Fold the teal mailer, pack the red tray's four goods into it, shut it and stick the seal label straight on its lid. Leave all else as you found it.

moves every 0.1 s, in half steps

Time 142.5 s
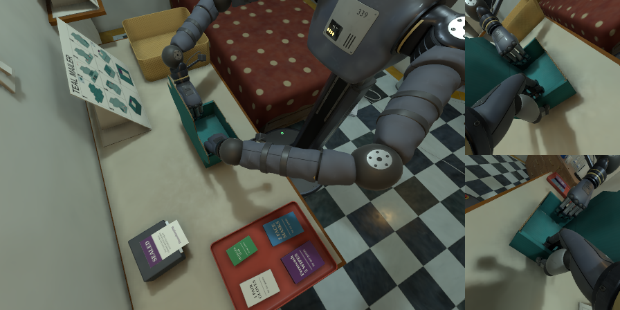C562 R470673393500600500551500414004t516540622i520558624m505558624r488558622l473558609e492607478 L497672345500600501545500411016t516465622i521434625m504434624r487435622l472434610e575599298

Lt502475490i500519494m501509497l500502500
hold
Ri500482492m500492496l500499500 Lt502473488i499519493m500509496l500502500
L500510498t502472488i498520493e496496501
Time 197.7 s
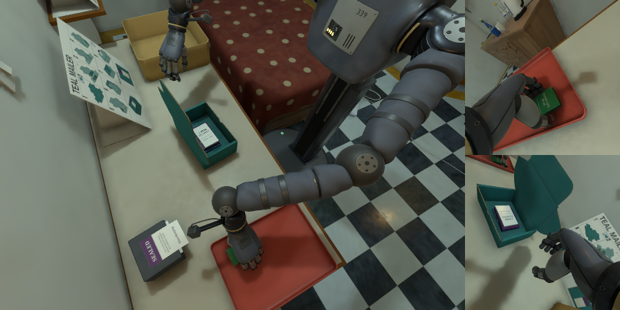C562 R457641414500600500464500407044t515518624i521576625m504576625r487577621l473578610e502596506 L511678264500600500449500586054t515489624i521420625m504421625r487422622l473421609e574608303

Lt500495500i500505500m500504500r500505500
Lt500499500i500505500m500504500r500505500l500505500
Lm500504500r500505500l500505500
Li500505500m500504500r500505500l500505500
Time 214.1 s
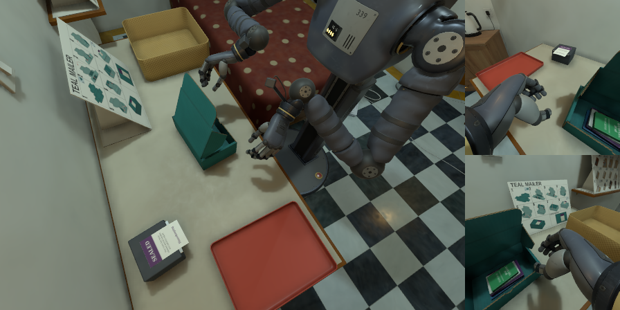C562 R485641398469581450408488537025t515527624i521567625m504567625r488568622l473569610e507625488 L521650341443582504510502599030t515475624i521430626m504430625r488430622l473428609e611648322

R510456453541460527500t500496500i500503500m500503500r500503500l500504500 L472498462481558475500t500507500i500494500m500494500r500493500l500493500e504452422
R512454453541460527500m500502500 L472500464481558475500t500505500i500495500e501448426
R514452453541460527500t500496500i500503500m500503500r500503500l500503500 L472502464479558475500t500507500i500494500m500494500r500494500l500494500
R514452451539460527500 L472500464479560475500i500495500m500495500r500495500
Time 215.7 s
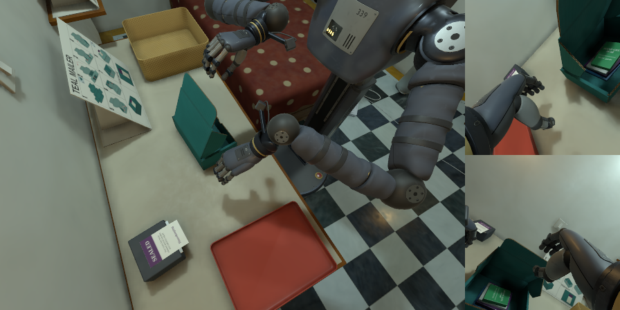C562 R494609376449579466435439456039t514520624i521574625m504574625r488574622l473577610e491609467 L507651321500600500597500524069t515495624i521411626m504411625r488410622l473409609e603620294

R479510475502500496500 L469506492501530506500l500497499
R475512473503500494500t501503500i500499500r500499500l500498499 L452510484503548510500t500505500i500496500m500496500r500496500l500495498
R481510490503502494500t501508499i500497500m500498500 L438512478504560513500
R488510501505502493500t501502500i500499500m500499500r500497500l500498500e495492505 L434510478504564515500t500505500i500495500m500495500r500495500l499495498
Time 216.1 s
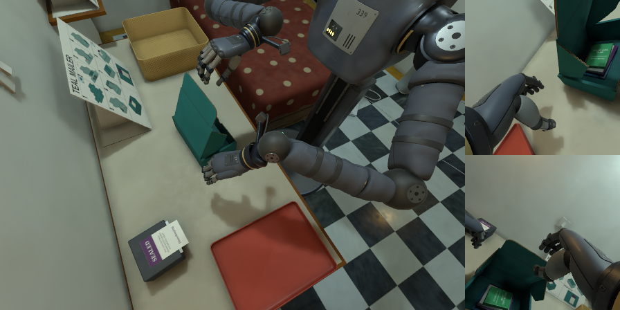C562 R490612372452581468432442455036t515523624i521573625m504574625r488574622l473575609e490609466 L498653318495600503600506492078t515500624i521407626m504407625r488406622l473407608e601617293

R484512498505502493500t501508499i500496500m500497500e496490503 L434510480504564517500
R481512492505500493500t500498500i501500500m500500501r500497500l500497500 L434512484504562517500t500505500i500495500m500495500r500495500l499495498
R477516487505500493500t500505500i500497500m500498500 L431518491504560517500
R478518485505500495500t499497501i500500501r500497500l500497500 L432524510502550514500
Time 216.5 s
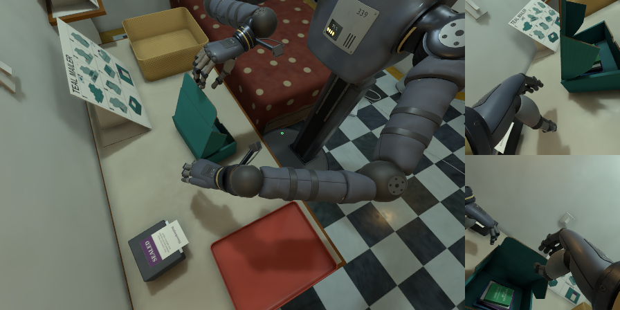C562 R487615370456585472429448453031t516526624i521571625m504572626r488571622l473572609e490608466 L483656315487599511585517450089t514505624i521401626m504402625r488401622l472401605e587615298

R481518488503500494500t500504500i500497500m500498499 L443532539501530510500
R485516490t500499501i500498500m500498500r500498500 L456538561500512504500
R489516493500502498500t500502500i500497499m500499500r500498500l500498500 L467538570
R493516493t500507498i500495499m500498500r500497500l500497500 L479536570
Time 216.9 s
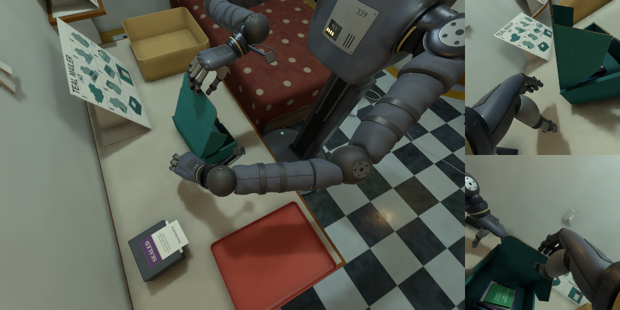C562 R483618368458587473427450453027t515527624i521568625m504570625r488568622l473570609e490609465 L472663326485598514576521438090t514506624i521401626m504401625r488400622l472401605e575617309

R493514493t500502500i500497500m500495500 L502534565
R493510495t500503500i500499500m500499500r500498500l500498500 L520526553
R496508498t500497501i500501501m500499500 L526516537e526518489
R498506500t500502500i500496500m500495500r500494500l500495500 L519508523
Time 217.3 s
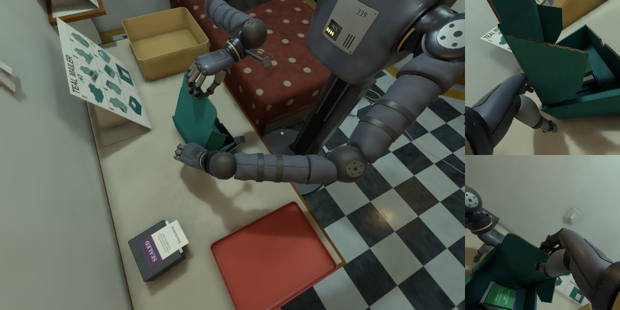C562 R482621367458587473427450453021t515531624i521565625m504567625r488565622l473568609e491610466 L475669337484598513576520439090t514506624i521401626m504401625r488400622l472401605e577622310

Rt500503500m500495500 L511504509
Ri500495500m500495500r500494500l500495500
Rt500503500i500496500m500495500r500494500l500495500
Rt500503500i500496500m500495500r500494500l500495500
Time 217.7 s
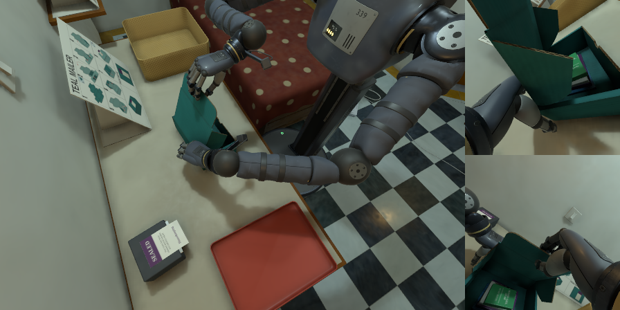C562 R481621367458587473427450453012t516534624i521560625m504561625r488558622l473561609e491610466 L476670339484598513576521439090t514506624i521401626m504401625r488400622l472401605e579622309

Ri500495500m500495500r500499499l500495500
Rt499503500i500495500m500495500r500501499l500495500 Li500501499
Rt499503500i500495500m500495500l500495500
Rt500503501i500499500m500495500
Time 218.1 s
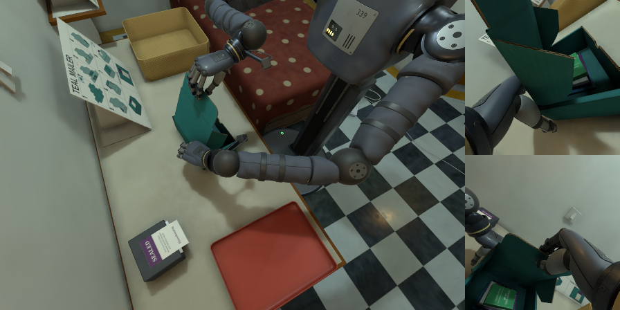C562 R481621367458587473427450453003t515537624i521555626m504555626r488557621l472555609e491610466 L476670339484598513576521439090t514506624i521402625m504401625r488400622l472401605e578622310

Rt500504501m500500499 Li500499500
Rt500502499i500497499m500499499
Rt501510496i499493498m500496498r500499500
Rt502517492i499489496m500493497r500498499l501498499
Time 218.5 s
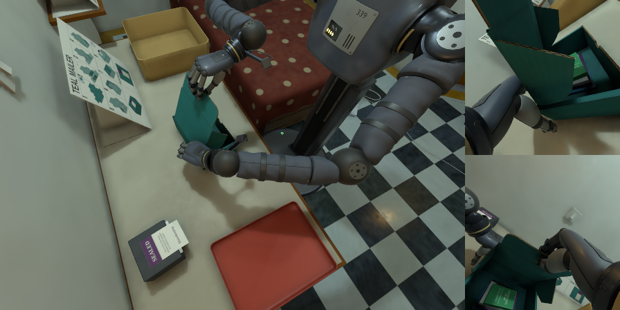C562 R481621367458587473427450453000t515539624i521553625m504554625r488557621l472554610e491610466 L476670339484598513576521439090t514506624i521401625m504401625r488400622l472401605e578622310

Rt503520491i499489495
Rt502519492r500498499
Rt502519492i499489496m501494498r500499500l500499500
hold
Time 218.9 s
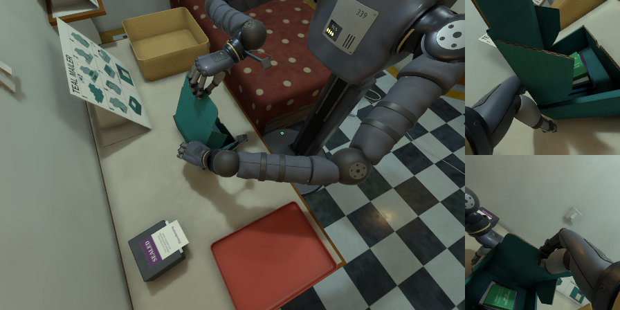C562 R481621367458587473427450453000t515540624i520552625m504553625r488555621l472553609e491610466 L476670339484598513576521439090t514506624i521401625m504401625r488400622l472401605e578622310

R502498500 L500500500
hold
hold
R509506505492500513500
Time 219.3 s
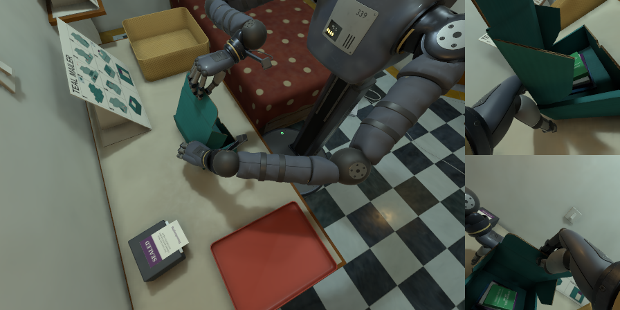C562 R482621367457586473428449453000t515539624i520552625m504552625r488555621l472553609e491610466 L476670339484598513576521439090t514506624i521401625m504401625r488400622l472401605e578622310

R517514510483500526500
R522520515480500532500e520530531
R522522515480500532500e521528527
R521524513478500534500
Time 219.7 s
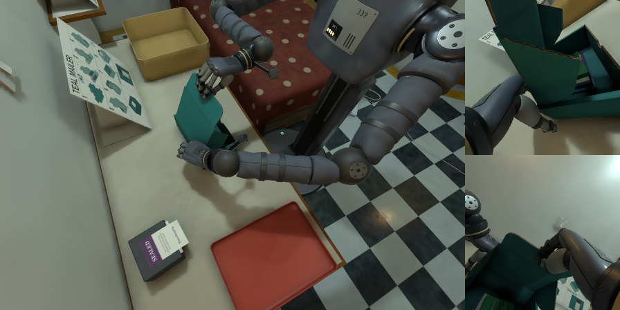C562 R485624369439569461442428462000t515540623i520553626m504553625r488555621l472554610e494616471 L476670339484598513576521439090t514506624i521401625m504401625r488400622l472401605e578622310

R521526513478500534500
R519528512480500532500
R517530512480500532500
R513530510478500532500e521524511
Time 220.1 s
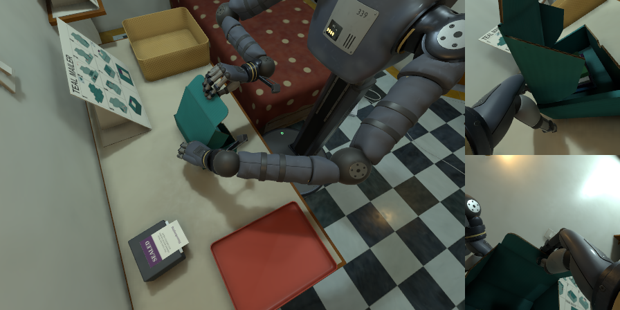C562 R489627371425545452462411475000t515540623i520553626m504553626r488555621l472554610e500623475 L476670339484598513576521439090t514506624i521401625m504401625r488400622l472401605e578622310

R509530507478500532500e516522502
R505526505478500534500t502518493i500488495r500499500l500496499e515522496
R503530504480500534500e515524490
R500534502478500532500e514522484
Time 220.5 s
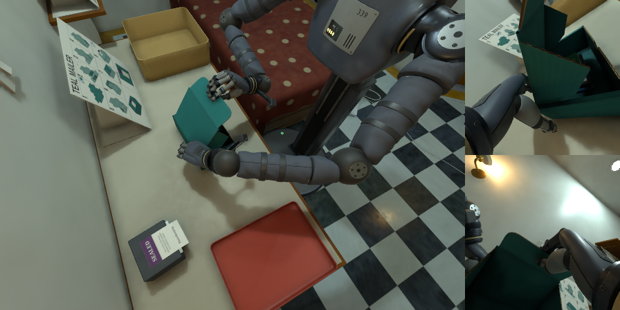C562 R490631373417518447486402490000t515540624i521552626m504553626r488555621l472555610e503627474 L476670338484598513576521439090t514506624i520401625m504401625r488400622l472401605e578622310

R498536500478500532500
R494542497480500528500l501494498 Li502501501
R491548495485500522500
R487548492488500517500
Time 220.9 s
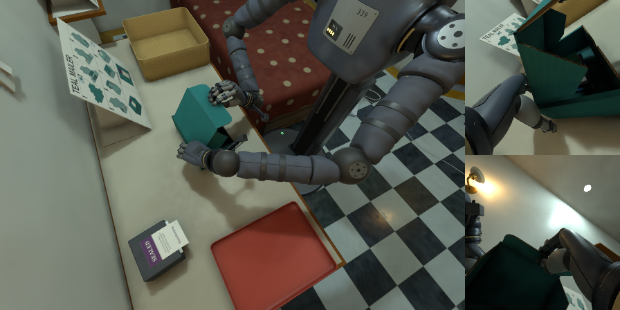C562 R490637373416494446505400503000t515540624i521553626m504553626r488554621l472551609e507632469 L476669338484598513577521439091t514506624i519399625m504401625r488400622l472401605e578622310

R485542490490500513500t501513495i499491496m500495497l500499500
R489528493t500505498i500497499m500498499l500501501 Li503503501
R495518495502500498500t500500499i500501500m500499500r500501500l500504501
R496516498505500493500t500498500i500501500m500501500r500503500l500504500 Li504503501
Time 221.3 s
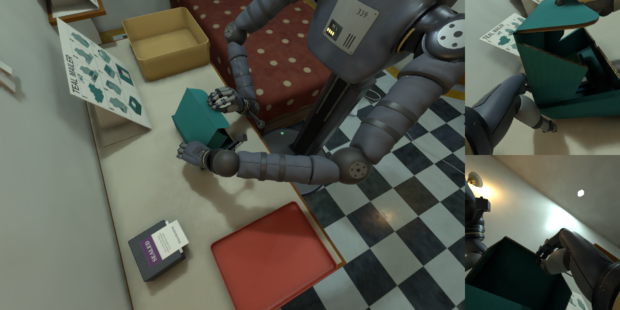C562 R490642372417489446510401506004t514538624i521556626m504557627r488555621l473553610e509635465 L476669338484598513577521439091t514506624i520400625m504401625r488400622l472401605e578622310

R496514500505500493500t501500500i500499499m500499499r500501500
R496514500507500493500t500499500i500499499m500499499r500502500l499503500
R496514498507500491500t500497500i500502499m501502499r500505500l500505500 Li502503500
R496514498507500489500t500489500i499509499m501508499r500510500l500513500
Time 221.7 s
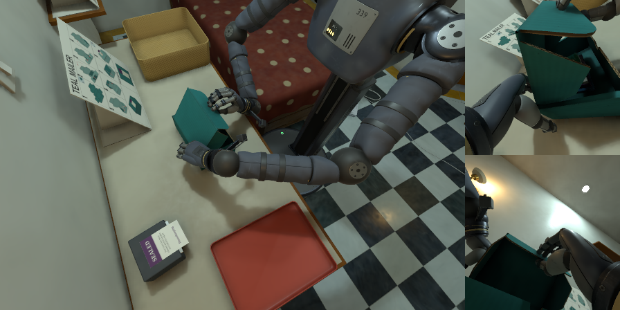C562 R489644372416495445504400503012t515535624i522561626m504562627r488560621l472558609e509635466 L476669338484598513577521439090t514506624i521401625m504401625r488400622l472401605e578622310

R494514497507500489500t501493500i499504498m501502498r500504500l500507500
R494514497507500489500t500491500i499509498m500507498r500508501l500508500
R494512497507500489500t500497500m500503498r500504501l500505500
R494512497507500489500t500495501i500508499m500505498r500507500l500508500 Li502501501
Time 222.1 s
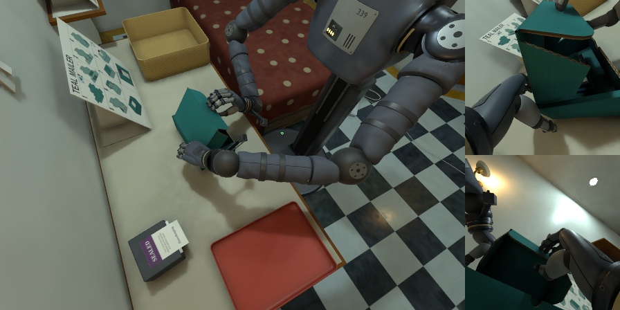C562 R489646372416503445497400498032t515526624i521571624m504573625r487569622l472569609e509635468 L476669338484598513577521439090t514506624i521402625m504401625r488400622l472401605e578622310

R494512497507500491500t500495500i500508499m500504498r500507500l500508500 Li502501501
R494512497507500491500i500503501r500506500
R494512497505500491500t500495500i500501501m500502499r500506500l500505500
R494512497505500491500m500499500r500504500e494494499
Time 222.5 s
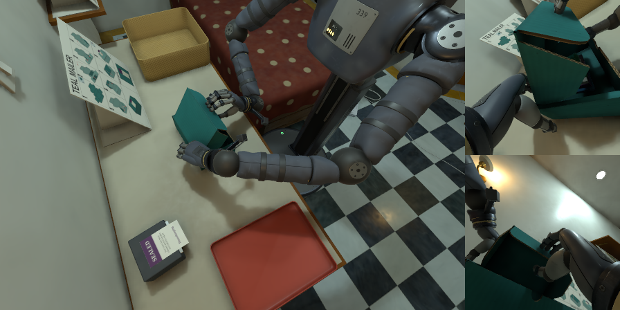C562 R489648372417510446492400495044t515520624i521578625m504580624r487577622l472577609e509635469 L476669338484598513577521439090t514506624i521401626m504401625r488400622l472401605e578622310

R494512497507500491500i500498501r500502500
R494510497i501496501m500495501r500499500
R494506497502500496500r500498500
R496504498i501494500m500493501r500498500 Li501502500
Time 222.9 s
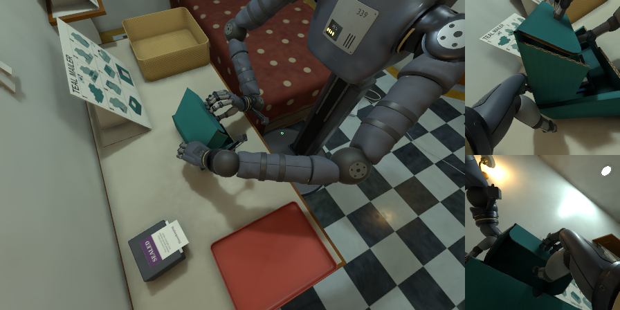C562 R488649371417513446489401493045t515518625i521577626m504580625r487577622l472578609e509634469 L476669338484598513577521439090t514506624i521401626m504401625r488400622l472401605e578622310

Rm500493500
Ri500496499m501493500
Rm501492499
Ri499498499
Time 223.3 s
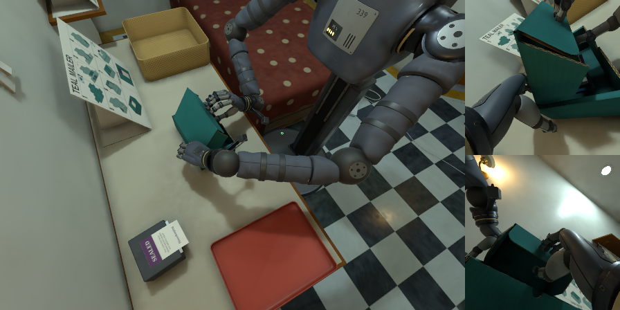C562 R489649371417514446489401493042t515518625i522573625m505578626r487576622l472578609e509634469 L476669338484598513577521439090t514506624i521402625m504401625r488400622l472401605e578622310

Rm500492499
R500504500t500498500i500504500m500494499r500501500l500502500
R519500512502500496500
R539492527t500497500i500506501m500498499r500503500l500503500 Li502501501
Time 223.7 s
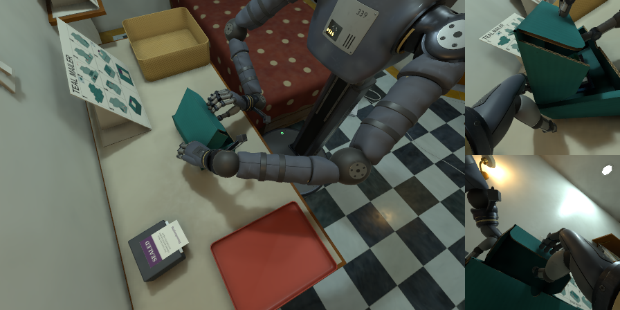C562 R491649373417515446487401492044t515517625i521576625m505575625r487577622l473580610e509634470 L476670338484598513577521439090t514506624i521401625m504401625r488400622l472401605e578622310

R558470537505500495500t500496500i500505500m500501499r500504500l500504500
R564446540507500489500i500503500r500503500l500503500 Li501501501
R541416527510500483500t500495500i500504500m499506500r500504500l500504500e487476537
R511398509515500476500t500497500i500502500m499506501l500502500e473466521
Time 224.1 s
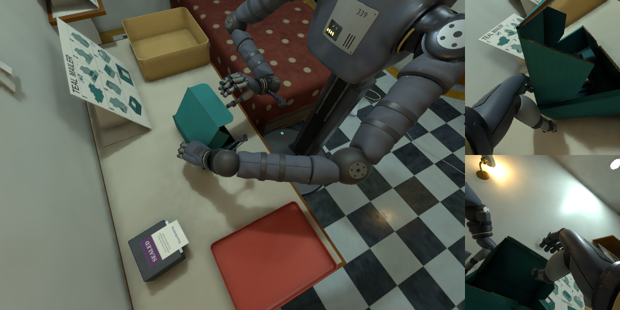C562 R501636380419527448478404486053t514512625i521581626m504579625r487582622l472585610e509632478 L476670339484598513576521439090t514506624i522402626m504401625r488400622l472401605e578622310

R487400492525502463500t501497500i500503500m500506501r500503500l500502500e475470509
R474414483530502453500e487486494 Li500500499
R467436474533500448500m500502500e491502473 Li499500499
R460458465535498446500e493512445 Li499499499
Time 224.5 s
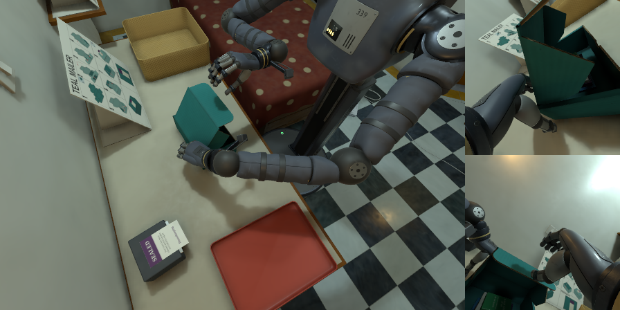C562 R496621376435564459447423465058t515510625i521583625m504583626r487584622l473586610e505628477 L476670339484598513576521439089t514506624i522402625m504401625r488400622l472401605e578622310

R458472467535500442500e492514422
R461480477538500440500e479494413
R466490484540500438500e468474413
R464500479540500438500e468464413
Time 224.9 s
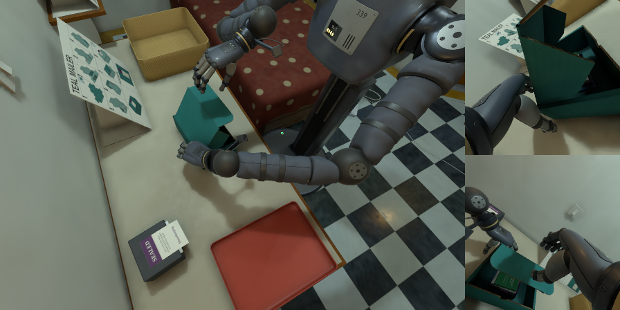C562 R489619372470594481421465449059t515510625i521583625m504583625r487584622l473586610e501627460 L476670339484598513576521439090t514506624i521401625m504401625r488400622l472401605e578622310

R465512475540500438500t500499500i500501500m500501500r500501500l500501500e476464416
R467524474538500440500e474456430
R471530474535500446500i500501500m500501500r500501500l500501500e469444454
R476532481530500453500r500501500e469442470
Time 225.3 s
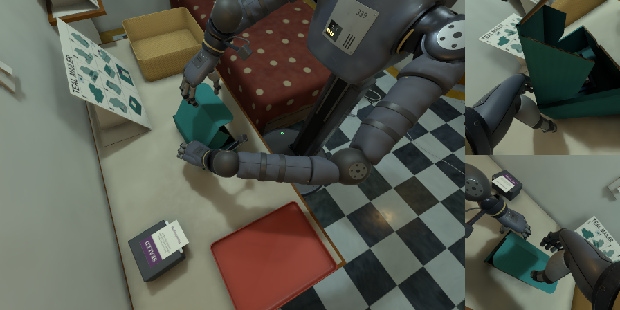C562 R484624367512599509417515446060t515509625i521584625m504584625r487585622l472587609e495618445 L476670338484598513576521439090t514506624i521401625m504401625r488400622l472401605e578622310

R482528486523500463500t500499500i500501500m500501500l500501500e476450481
R487524490515500474500e483462488
R493514493510500485500e489474495
R496506498
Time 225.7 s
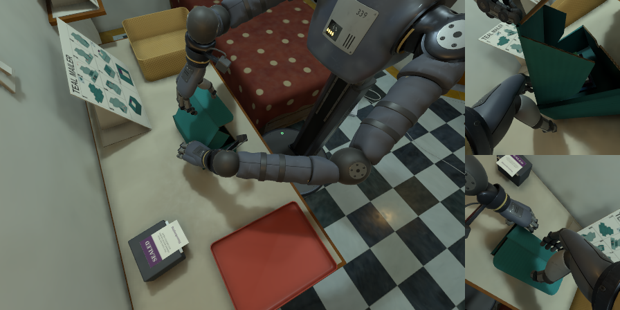C562 R482628366529594519421535449062t515509625i521585625m504585625r487585622l472588609e491609442 L476670339484598513576521439090t514506624i521401625m504401625r488400622l472401605e578622310

R498500500500500498500
hold
hold
R505512505498502504500e496498516
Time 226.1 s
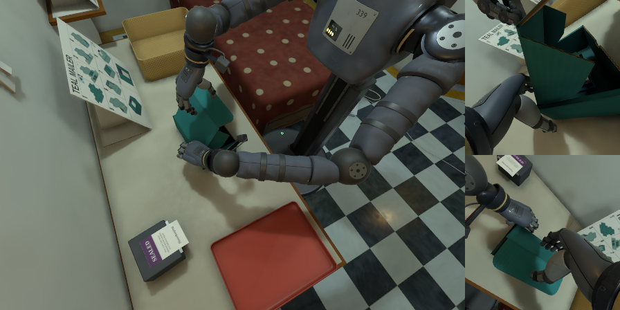C562 R482628366529594519422535449062t515509625i521585625m504585625r487585622l473588609e491609442 L476670339484598513576521439090t514506624i521401625m504401625r488400622l472401605e578622310

R511522507e493494527
R515524510498500504500e492492531
R515524512497500506500r500501500e494494532
R517524512495502509500e498504532
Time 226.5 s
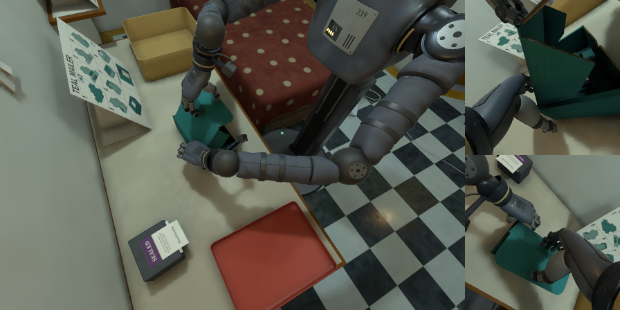C562 R485634368525595517420531449062t515509625i521585625m504585625r487586622l473588609e489607448 L476670339484598513576521439090t514506624i521401625m504401625r488400622l472401605e578622310

R519524510490502513500t500499500i500501500m500501500
R517520510488500519500
R517518512485500524500t500499500i500501500m500501500r500501500l500501500
R517516512482500528500 L500500502
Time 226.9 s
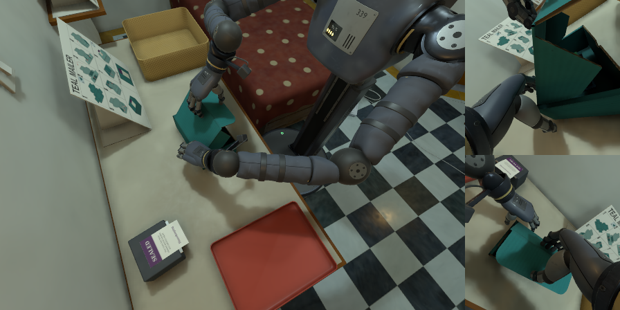C562 R488638370510599507416512447064t515508625i521586625m504586625r487586622l472589609e491611455 L476670339484598513576521439090t514506624i521401625m504401625r488400622l472401605e578622310

R519518512482500528500t500499500 L500500502500502500500
R517518510482500528500
R513520508483500526500
R511522507483500526500l500501500
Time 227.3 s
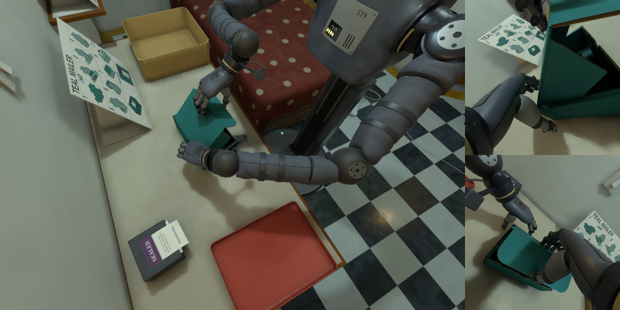C562 R490642371490599494416488447064t515507625i521587625m504587625r487587622l472589609e493616462 L476670339484598514576521438090t514506624i521401625m504401625r488400622l472401605e578622310

R509524505482500528500r500499500l500499500 L502500500
R505526505484500528500t500505500i500497500m500498500r500495500l500498500
R502530502485500524500t500507500i500496500r500497500l500498500
R496532498487500521500t500507500r500496500l499498499e514516520
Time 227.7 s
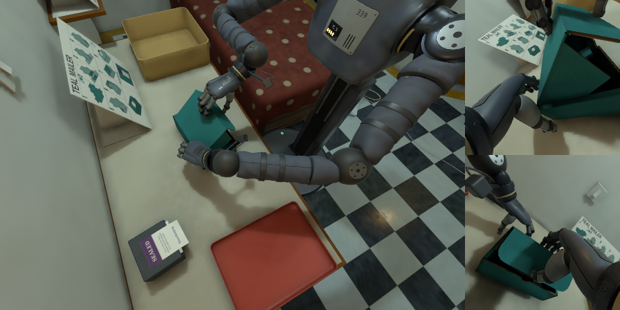C562 R491647371472594482421466449061t515510625i521585625m504586625r487584622l474584611e497621468 L476670339484598513576521438090t514506624i521401625m504401625r488400622l472401605e578622310

R491532495490500515500t500507500i500496500m500497500r500496500l499498499
R485532492493500511500t500507500i500496500
R485532492495500509500i500496500m500497500r500499500l500498499
R489534495500500502500t501507499i500496500m500497500 L500500502i500499500
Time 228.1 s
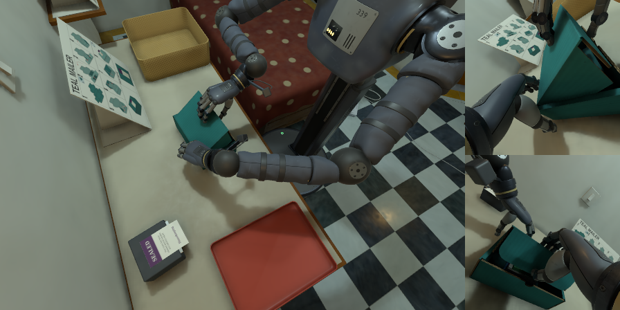C562 R488652370464590477424457451056t515512625i521583625m504584625r487581621l473581609e499623471 L476670339484598513576521438090t514506624i521401625m504401625r488400622l472401605e578622310

R492534497505500493500t500505500i500497500m500498500r500499500
R494528499512502483500t500501500i500499500m500499500r500499500l500501500
R494524499517502476500t500500501i500501500m500501500
R494520499518500470500t500501500i500501500 Li500500501
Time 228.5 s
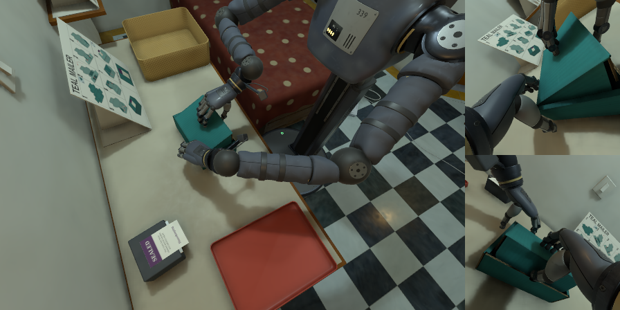C562 R488657370475596485419471448061t515508625i521583625m504585625r487581622l473581609e499623469 L476670339484598513576521438090t514506624i521400625m504401625r488400622l472401605e578622310

R494516499520500470500m500499500e484482480
R496516500520500470500t501506499i500496500r500498500l500499500e485482476
R496514500520502470500t501507499i500495500m500498500e487484476 Li501503500
R496516500520502470500t501509499i500494500m500497500r500497500l499498500
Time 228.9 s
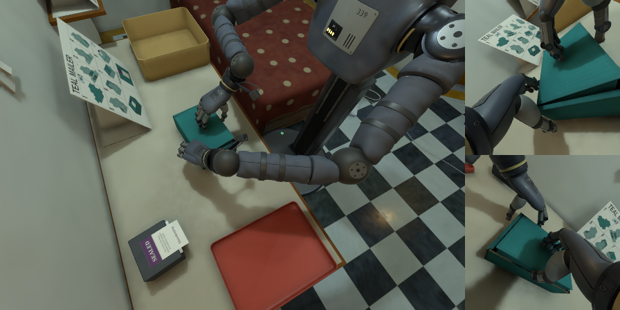C562 R489659370495600497416494446060t515509624i521583625m504585625r487579622l473581609e496620465 L476670339484598513576521438090t514506624i521401626m504401625r488400622l472401605e578622310

R498514500518500472500t500510500i500493500m500495500 Li501502500
R498510500512500481500t500508500r500497500l500497500
Rt499495500i500503500m500501500r500506500l501504500
R502502502i499505500
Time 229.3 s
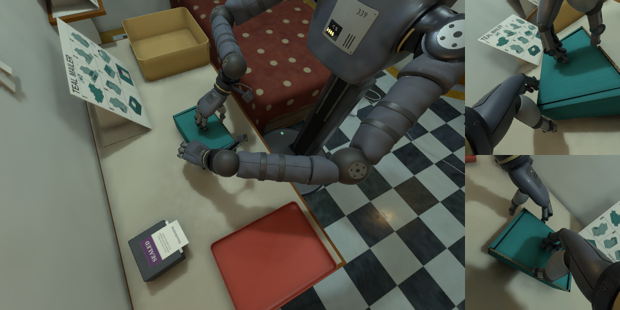C562 R489660370505600504416507446051t515515624i521580625m504582625r487580622l473581609e495619462 L476670339484598514576521438090t514506624i521402626m504401625r488400622l472401605e578622310

R502502502500500498500i499506500
Rt500497500l499503500 Li501500499
Ri500504500
Ri500504500 Li500499500
Ri500505500 Li500498500r500501500
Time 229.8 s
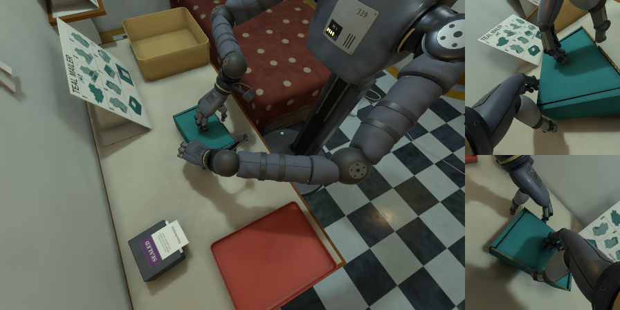C562 R489660370506600504416507446057t515511624i521582625m504583625r487584622l472585609e495619462 L476670339484598513576521438090t514506624i521401625m504401625r488400622l472401605e578622310

Lt501502500i501496500m501498500r500519498l501508503
Lt501505499i502495499m502495500r501546484l504534503
Ri500504501m500500501 Lt500505499i503495499m502494500r502553459l507557482
Lt500504499m502495500r502536448l506548457
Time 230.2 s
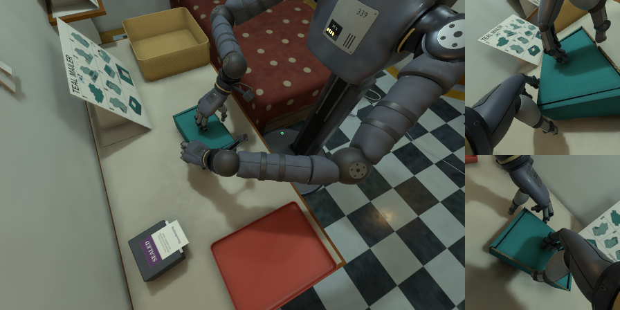C562 R489660370506600503416507446058t515511624i521583625m504583625r487584622l472586609e495619462 L476670339484598513576521438096t515511623i523395624m506396625r489454593l478451599e578622310

Li501498500m501497500r501514467l502523455
Ri501504500 Li501499500r501502488l501503475
Lr500500498
Ri501503500 Lr500500498l501500498
R498502500 L498498498t500495502i501505502m500504500r500500496l500499497
